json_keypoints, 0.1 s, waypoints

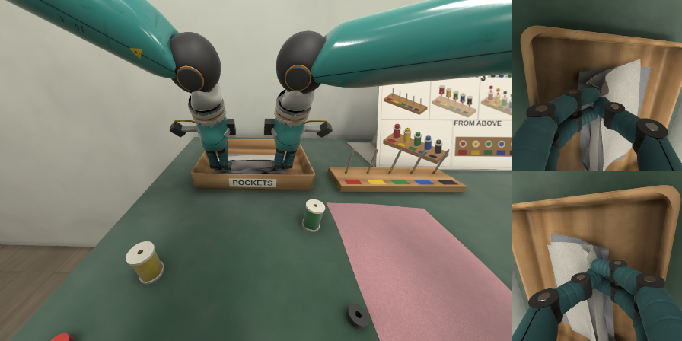R 581 -36 50, 47 3 -88, -88 -4 -47, 0, tips 0 -2 145, 12 3 146, -12 4 147. L 576 106 49, 46 1 -89, 89 4 46, 0, tips 0 5 146, 12 -6 147, -12 -5 147. Base. Head 3 32. Camera 197 5 259, 85 5 -53, 5 -100 0
{"right": {"points": [525.4, -40.2, 156.5, 590.1, -35.7, 55.1, 572.4, -36.4, 45.7], "thumb": [0.0, -2.4, 145.2], "index": [11.5, 2.6, 145.5], "middle": [-11.5, 4.3, 146.9]}, "left": {"points": [520.5, 104.9, 155.4, 584.5, 106.0, 53.4, 566.8, 105.1, 44.2], "thumb": [0.0, 5.1, 145.8], "index": [11.5, -5.8, 146.8], "middle": [-11.5, -5.2, 147.2]}, "base": [0.0, 0.0, 0.000], "head": [0.054, 0.560]}

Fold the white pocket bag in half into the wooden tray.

{"right": {"points": [521.7, -40.1, 157.8, 587.4, -35.5, 57.0, 568.9, -36.2, 47.0], "thumb": [0.0, 11.6, 136.3], "index": [11.5, -6.4, 140.5], "middle": [-11.5, -7.7, 139.9]}, "left": {"points": [517.7, 104.3, 155.8, 582.1, 105.5, 54.0, 564.4, 104.7, 44.8], "thumb": [0.0, -11.0, 135.8], "index": [11.5, 7.2, 139.8], "middle": [-11.5, 6.8, 140.2]}, "base": [0.2, 0.2, 0.000], "head": [0.057, 0.559]}
